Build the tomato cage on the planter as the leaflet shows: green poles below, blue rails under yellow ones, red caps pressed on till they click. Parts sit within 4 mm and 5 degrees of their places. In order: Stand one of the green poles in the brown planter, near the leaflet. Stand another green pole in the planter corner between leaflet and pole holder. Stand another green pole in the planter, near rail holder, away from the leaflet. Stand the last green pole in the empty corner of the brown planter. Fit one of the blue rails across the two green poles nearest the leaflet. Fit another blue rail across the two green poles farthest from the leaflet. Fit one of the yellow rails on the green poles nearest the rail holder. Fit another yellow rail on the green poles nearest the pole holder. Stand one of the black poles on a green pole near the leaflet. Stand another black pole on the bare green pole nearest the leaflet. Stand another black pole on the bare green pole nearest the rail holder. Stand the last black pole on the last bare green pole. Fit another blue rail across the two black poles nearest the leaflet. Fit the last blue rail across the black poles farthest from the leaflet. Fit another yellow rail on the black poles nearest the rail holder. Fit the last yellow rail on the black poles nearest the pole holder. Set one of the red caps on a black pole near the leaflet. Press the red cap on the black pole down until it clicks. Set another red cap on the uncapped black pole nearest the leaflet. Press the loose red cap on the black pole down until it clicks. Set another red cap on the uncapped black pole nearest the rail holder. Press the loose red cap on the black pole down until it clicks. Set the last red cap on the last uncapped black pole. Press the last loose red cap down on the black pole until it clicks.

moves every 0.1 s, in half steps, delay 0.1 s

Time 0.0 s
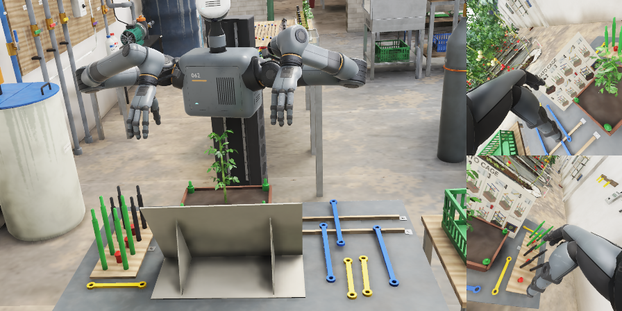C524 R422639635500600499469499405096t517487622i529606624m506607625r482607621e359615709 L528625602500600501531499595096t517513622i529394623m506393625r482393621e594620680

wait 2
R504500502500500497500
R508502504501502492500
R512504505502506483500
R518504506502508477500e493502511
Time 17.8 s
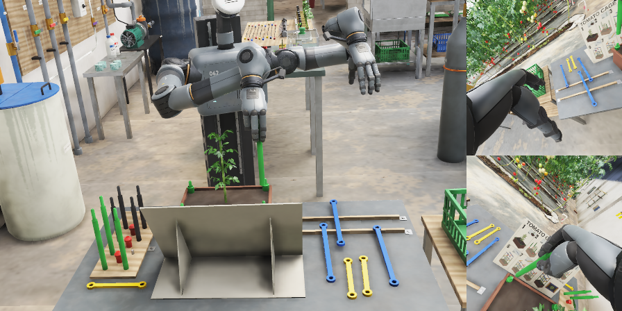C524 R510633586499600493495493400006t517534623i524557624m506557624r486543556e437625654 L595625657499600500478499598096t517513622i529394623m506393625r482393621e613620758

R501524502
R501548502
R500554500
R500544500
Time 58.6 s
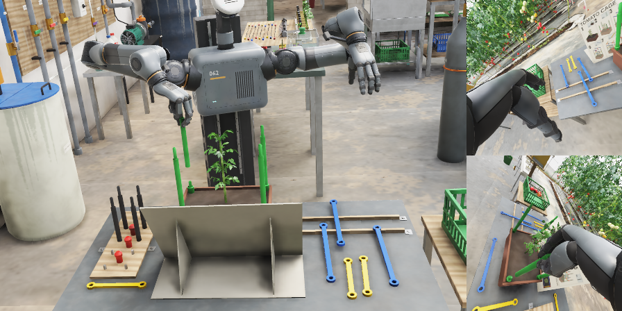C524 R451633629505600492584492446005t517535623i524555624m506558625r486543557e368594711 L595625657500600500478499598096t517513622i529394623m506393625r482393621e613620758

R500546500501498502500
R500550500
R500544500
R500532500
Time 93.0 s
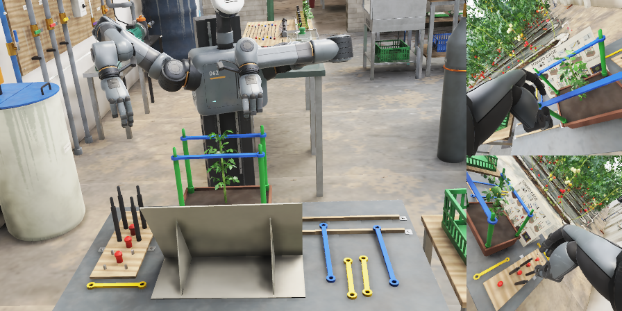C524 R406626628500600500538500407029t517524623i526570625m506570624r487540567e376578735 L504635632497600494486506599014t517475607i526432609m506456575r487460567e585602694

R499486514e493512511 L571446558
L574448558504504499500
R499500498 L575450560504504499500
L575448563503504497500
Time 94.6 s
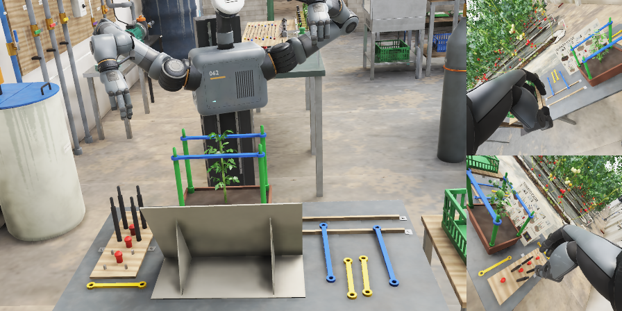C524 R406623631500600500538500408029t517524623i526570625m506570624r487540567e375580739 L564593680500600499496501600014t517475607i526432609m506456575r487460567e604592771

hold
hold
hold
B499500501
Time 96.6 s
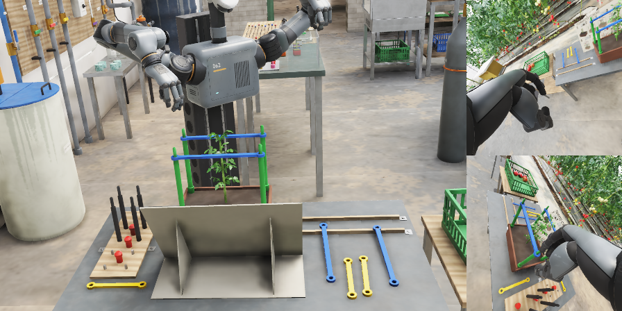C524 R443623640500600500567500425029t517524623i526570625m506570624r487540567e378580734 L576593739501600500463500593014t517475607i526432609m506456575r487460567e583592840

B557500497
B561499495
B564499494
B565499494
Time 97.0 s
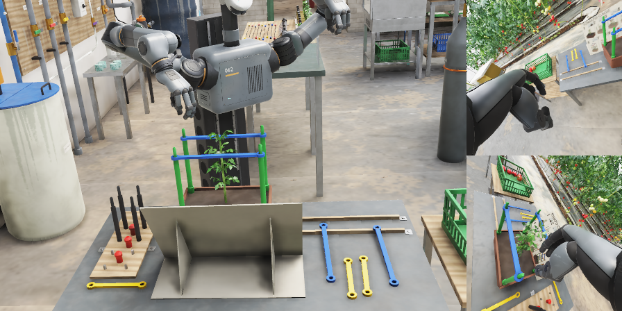C524 R455623618500600500566500424029t517524623i526570625m506570624r487540567e390580714 L589594716500600500464500593014t517475607i526432609m506456575r487460567e596592818

B564500495
B560500495
B554500495
B547500494
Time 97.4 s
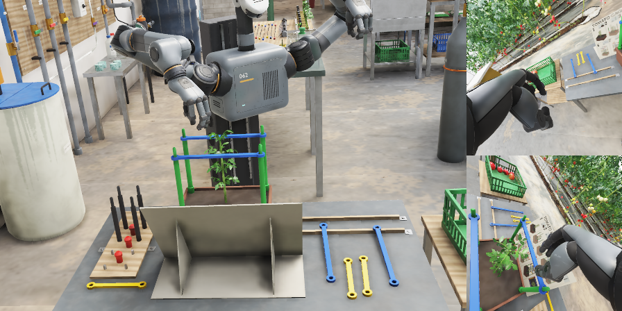C524 R467624595500600500564501424029t517524623i526570625m506570624r487540567e403580692 L602594690500600500466500594014t517475607i526432609m506456575r487460567e611592792

B538500495
B528500497
B516500498
B505500497
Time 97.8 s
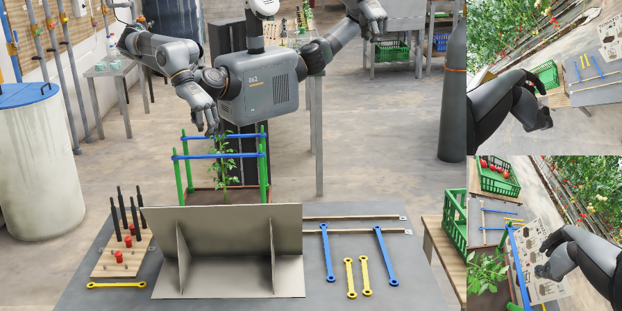C524 R473624582500600501564501423029t517524623i526570625m506570624r487540567e411580678 L609594676500600500467500594014t517475607i526432609m506456575r487460567e620592776

B500500489
B499500475
R497500500 B500500460
L499502493 B500500448
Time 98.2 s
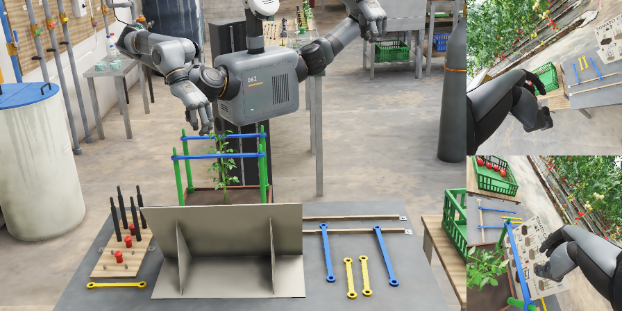C524 R466623585500600500560500420029t517524623i526570625m506570624r487540567e410580680 L606593672500600500471500596014t517475607i526432609m506456575r487460567e622592772

R496502498 B500500438
L497500500 B500500431
L497498503500502500500 B500500427
R498498501500502500500 B500500425
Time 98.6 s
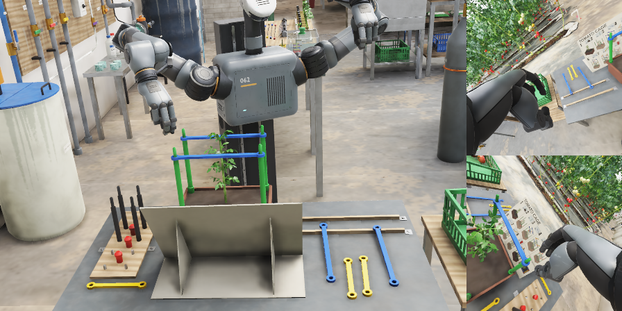C524 R439623595500600500544500410029t517524623i526570625m506570624r487540567e403580698 L594594654500600500490500599014t517475607i526432609m506456575r487460567e628592750

B500500425
B500500427
B500500433
B499500442
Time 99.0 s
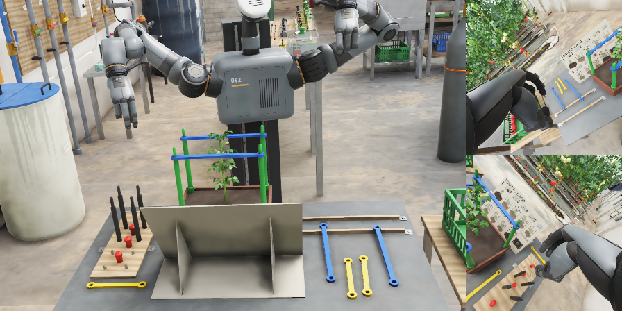C524 R411623613500600501522501403029t517524623i526570625m506570624r487540567e399580722 L575594637500600500513500599014t517475607i526432609m506456575r487460567e630592723

R503500500 B499500452
B500500464
L503500500 B500500478
R502500496
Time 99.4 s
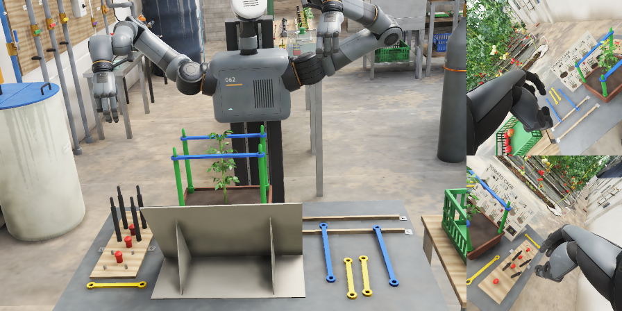C524 R397623627500600500509500400029t517524623i526570625m506570624r487540567e399580739 L562593629500600500526500597014t517475607i526432609m506456575r487460567e628592704

R503500497500498500500 L504500502500498500500
hold
hold
hold
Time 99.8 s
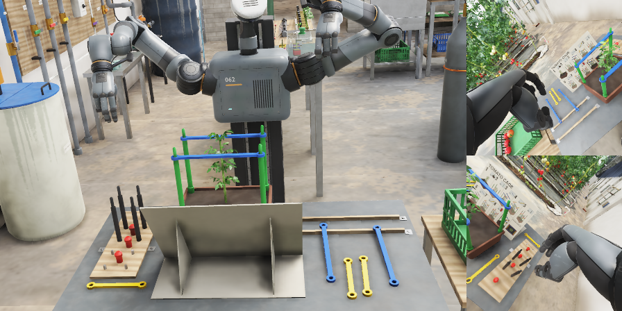C524 R397623627500600500509500400029t517524623i526570625m506570624r487540567e399580740 L562593629500600500525500597014t517475607i526432609m506456575r487460567e627592703

hold
L503522487502490499500t500496500i500505500
L507546474503480500500
L509566461503472500500i500505500
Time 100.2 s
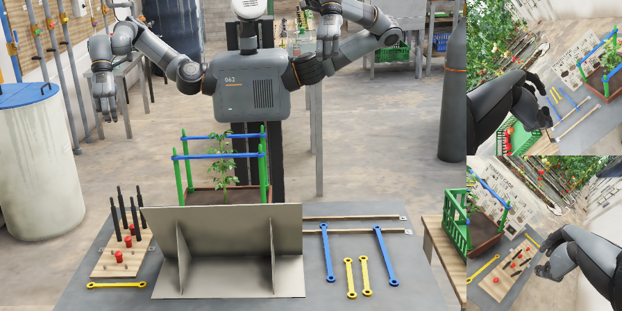C524 R397623627500600500509500400029t517524623i526570625m506570624r487540567e399580740 L563597627501600501520499598011t517473607i526434609m506456575r487460567e627592703

L509576454503466500500t500498500i500505500
L509582451504464499500i500505500
L510582453504462499500t500498500i500505500
L510582453504462502500t500498500i500505500
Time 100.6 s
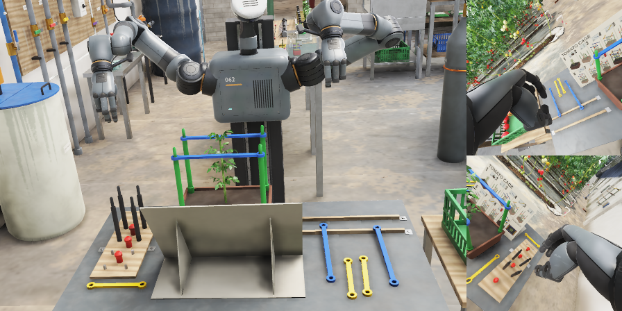C524 R397623627500600500509500400029t517524623i526570625m506570624r487540567e399580740 L565613617500600505495495600005t517470607i525441609m506456575r487460567e627592700

L510582453504464502500t500497500i500505500
L512584451503464500500t500496500i500505500
L512582451503462500500t500496500i500505500
L509582451504462502500t500496500
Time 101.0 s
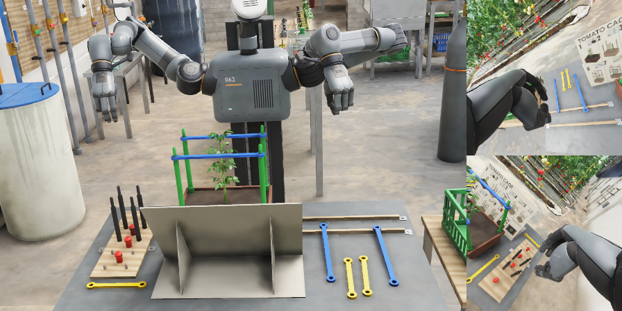C524 R397623627500600500509500400029t517524623i526570625m506570624r487540567e399580740 L567632607498600508468492594000t518466607i524447609m506456575r487460567e628596689

L511582450503464503500t500496500
L512582451503464503500t500496500i500501500e491534445
L513582453503462503500t500496500
L512582451501462502500t500496500
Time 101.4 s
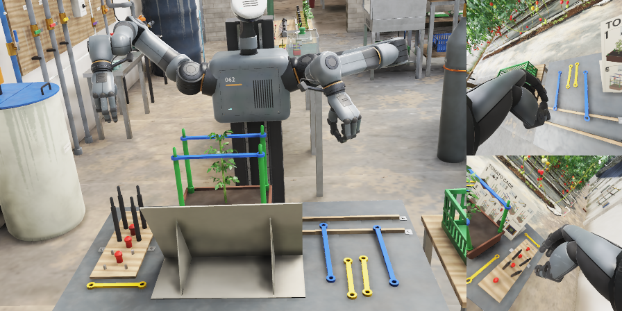C524 R397623627500600500509500400029t517524623i526570625m506570624r487540567e399580740 L569650596493599510443488581000t517462608i524449609m506456575r487460567e626604676

L510584453503464503500t500499499i500502499
L510582453503464503500t500498499i500503498m500500498r500500498
L512582451503464503500m500500497r500500497
L513580453503464503500m500500497r500500497
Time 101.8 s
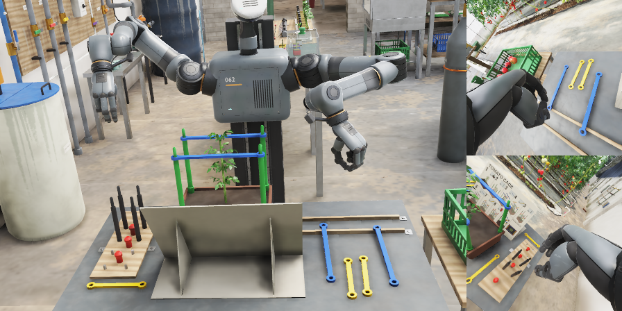C524 R397623627500600500509500400029t517524623i526570625m506570624r487540567e399580740 L572668586488599510423484562000t517461608i524450609m506456574r487460566e622614664

L512582454501462504500m500500497r500500497
L510582453501462504500m500500497
L510584453501464504500r500499498e464542460
L512584454501464504500e464540465
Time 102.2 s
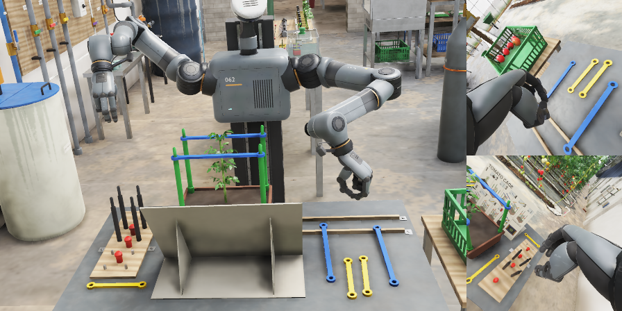C524 R397623627500600500509500400029t517524623i526570625m506570624r487540567e399580740 L574686576483598508409481537000t517461608i524450609m506456570r487459562e616625655

L512580454499462506500e460544468
L511584457499462506500e456546469
L508584460498464504500e452546470
L508582465498466504500e450542471
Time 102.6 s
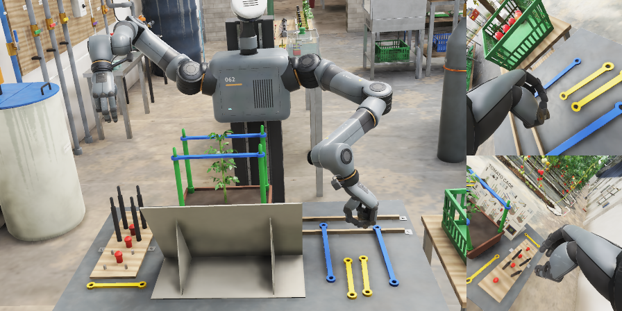C524 R397623627500600500509500400029t517524623i526570625m506570624r487540567e399580740 L576705566477597504403477510000t517461608i524450609m506456569r487459561e607634647

L507574471498470504500
L504560483500480503500
L501548494498490501500
L500526497
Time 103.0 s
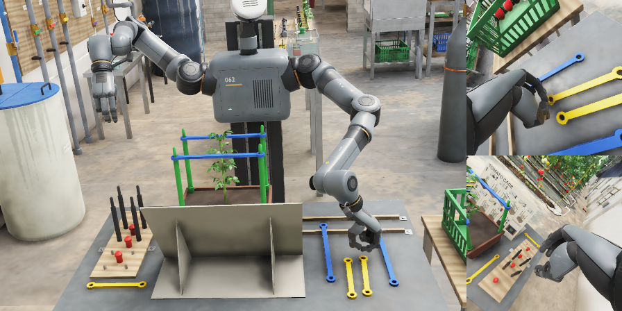C524 R397623627500600500509500400029t517524623i526570625m506570624r487540567e399580740 L577720561475597499403475492000t517461608i524450609m506456569r487459561e597643642

hold
hold
hold
hold
L498512501
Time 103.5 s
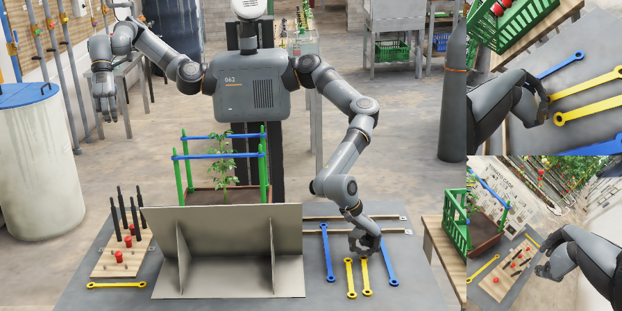C524 R397623627500600500509500400029t517524623i526570625m506570624r487540567e399580740 L577722561475597498403475492000t517461608i524450609m506456569r487459561e595644642

L497522503
L497520500
L498512501
L496512517
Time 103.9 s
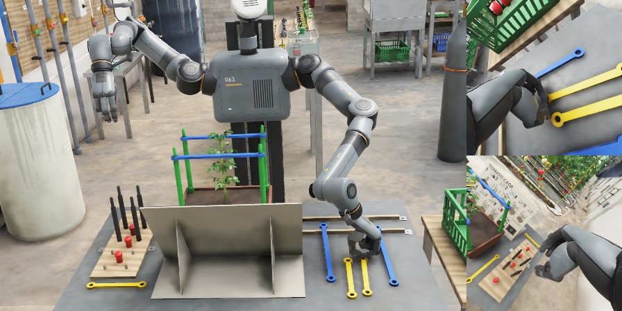C524 R397623628500600500509500400029t517524623i526570625m506570624r487540567e399580740 L577725561476597498403476492000t517461608i524451608m506456569r487459561e594646642

L494510534t501499499
L492510553
L490510570e551494533
L491508574t500498499i500499500e549490535
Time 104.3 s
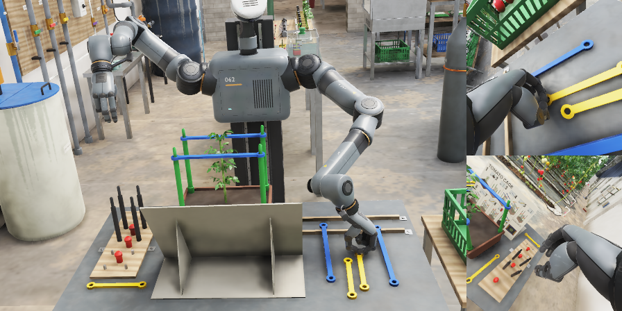C524 R397624627500600500509500400029t517524623i526570625m506570624r487540567e399580740 L576725569476597497403476492000t517462607i524451608m506456569r487459561e600646645

L492508572i500499500
L493508558
L493504542
L496492524
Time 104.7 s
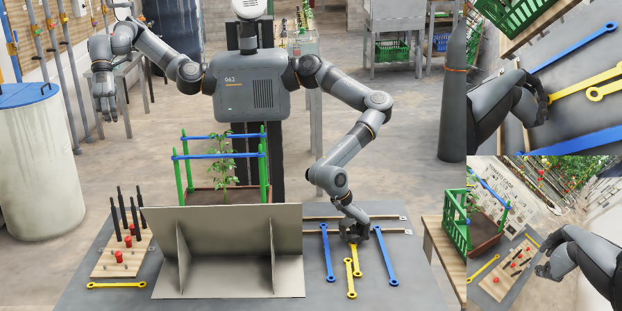C524 R397623628500600500509500400029t517524623i526570625m506570624r487540567e399580740 L574725582476597497403476492000t516462607i524451607m506456569r487459561e609644652

L499480511
L500480503i500501500
hold
hold
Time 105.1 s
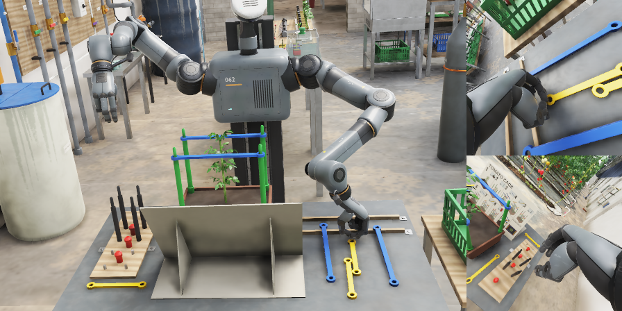C524 R397623627500600500509500400029t517524623i526570625m506570624r487540567e399580740 L574722584475597498403475492000t517461607i524449608m506456569r487459561e611642654

Li500502499
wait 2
L500490497500500497500t501500500i500499500
L499480496501500494500t501506501i501493501m500500502r500501502
L498476488501500492500t500511501i501485501m500500505r500501504
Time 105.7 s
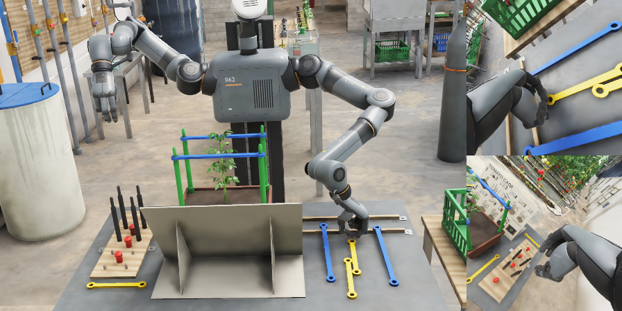C524 R397623627500600500509500400029t517524623i526570625m506570624r487540567e399580740 L574721584476597498403476492000t517461607i524450608m506456569r487459561e611642653

L498478478501500489500t500513502i501484501m500500505r500501505
L499484467501500486500i501489500
L499492462502500483500t500505500
L498500460502498483500
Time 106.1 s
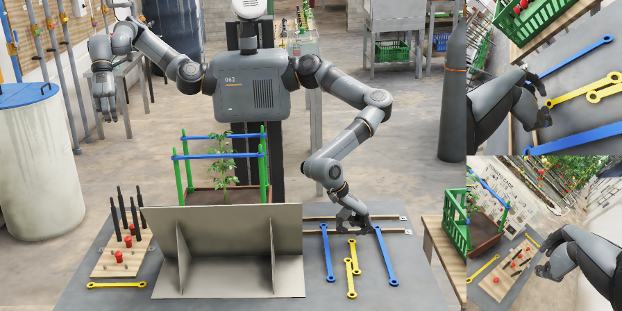C524 R397623627500600500509500400029t517524623i526570625m506570624r487540567e399580740 L574717579484599499402484492012t517474609i526433609m506456574r487460566e607642649

L498502460502498483500
L499508464500500484500
L498516473501500486500
L500520484501500492500e470508486
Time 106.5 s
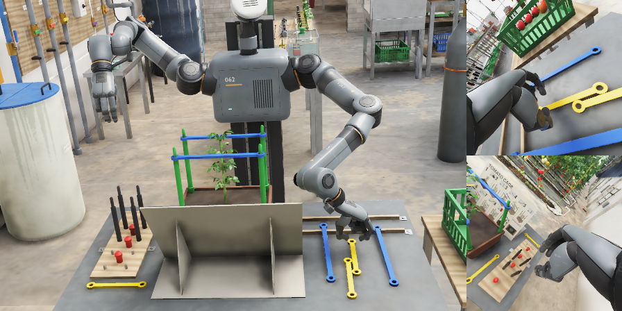C524 R397623627500600500509500400029t517524623i526570625m506570624r487540567e399580740 L574717571496600500401496491015t517475608i526432609m506456575r487460567e597644643

L501522494499500496500e484504493
L500520500
L500518500
L500512500
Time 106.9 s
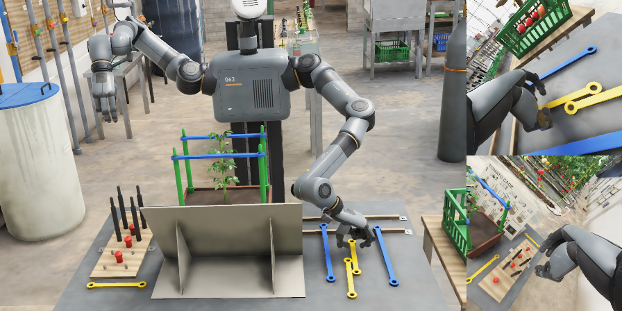C524 R397623627500600500509500400029t517524623i526570625m506570624r487540567e399580740 L574722569501600501400501491015t517475608i526432609m506456575r487460567e592645641

hold
hold
hold
hold
L500516500t500495500i499505500
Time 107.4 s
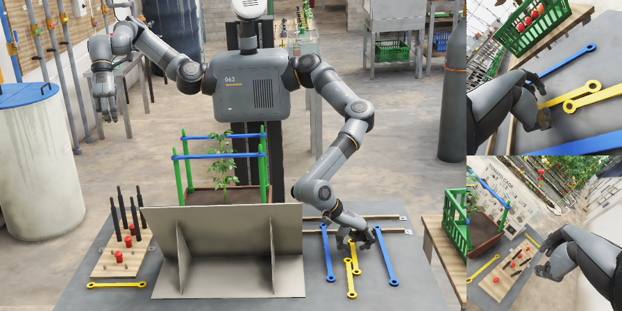C524 R397623627500600500509500400029t517524623i526570625m506570624r487540567e399580740 L574723569501600500400501491015t517475608i526432609m506456575r487460567e592646641

L500532500
L498524501i499505500
L498508501i499505500
Li499505500
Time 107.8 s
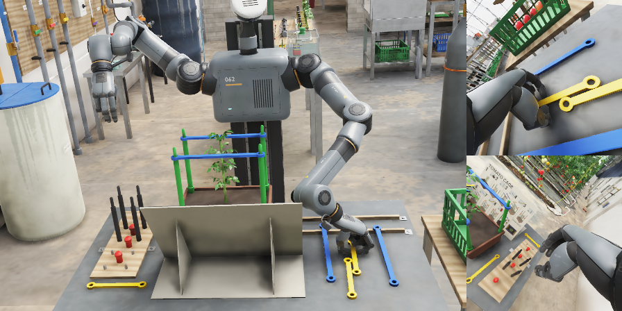C524 R397623627500600500509500400029t517524623i526570625m506570624r487540567e399580740 L574727569501600500400501491007t517470608i525437609m506456575r487460567e590648641

L501506502t500499500i499505500
Lt500498500i499505500
Lt500497500i499505500
Lt501499499i500502499
Lt501494497i499506496m500500498r500500498
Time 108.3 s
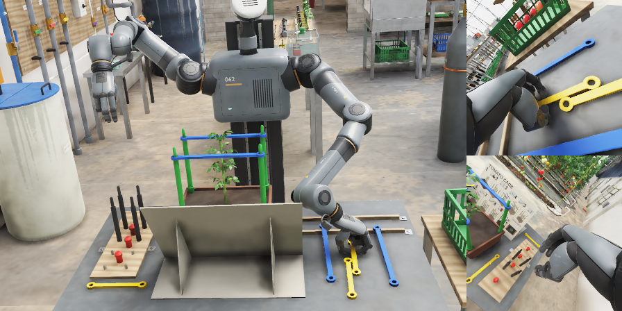C524 R397623628500600500509500400029t517524623i526570625m506570624r487540567e399580740 L574727569501600500400501491003t517469607i525443609m506456575r487460567e590648641

L500500503t502489495i499510493m500500497r500500497
L498492501t502488495
L500480500t502486495i499512493m500500497r500500497
L500474500m500500497r500500497
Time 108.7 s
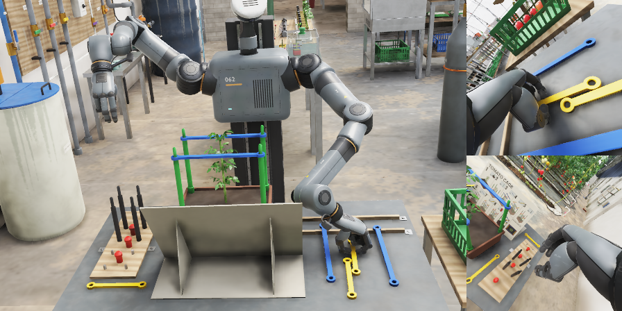C524 R397623627500600500509500400029t517524623i526570625m506570624r487540567e399580740 L574727569501600500400501491002t517469606i525444608m506456572r487460564e590648641

L501484502i499513493m500500497
Li499513492m500500497r500500497
L500500500
Lm500500497r500499497
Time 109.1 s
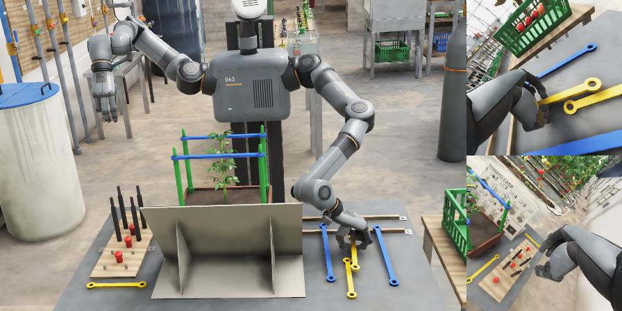C524 R397623627500600500509500400029t517524623i526570625m506570624r487540567e399580740 L574723569501600500400501491002t517468607i525443609m506456568r487460561e592646641

L500496500
L500480500m500500497r500499498
L498460501
L494440502e517470499
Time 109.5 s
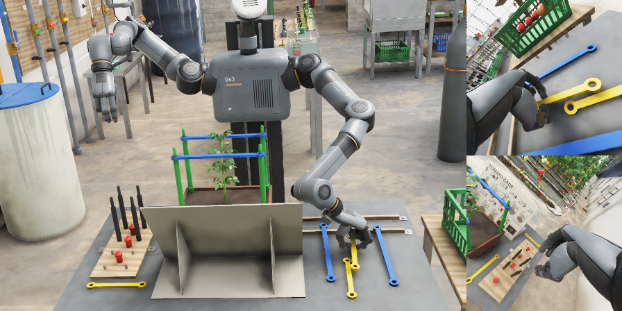C524 R397623627500600500509500400029t517524623i526570625m506570624r487540567e399580740 L574722569501600500400501491002t517468607i525443609m506456565r487459558e592646641

L492424506m500499499r500499499e519466498
L485412513e520462499
L476404518500498500500e517462499
L467404522e512452495
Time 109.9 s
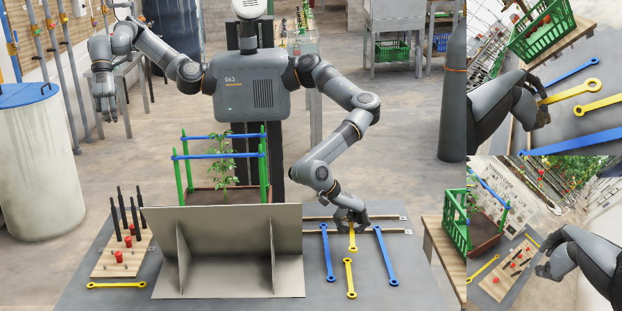C524 R397623627500600500509500400029t517524623i526570625m506570624r487540567e399580740 L572706570500600500400500491002t517468607i525443609m506455564r486458557e597639641

L459406526e505434491
L453410531502500499500e500420490
Re500496500 L448414535e491414489
L445418537502498499500e481414490
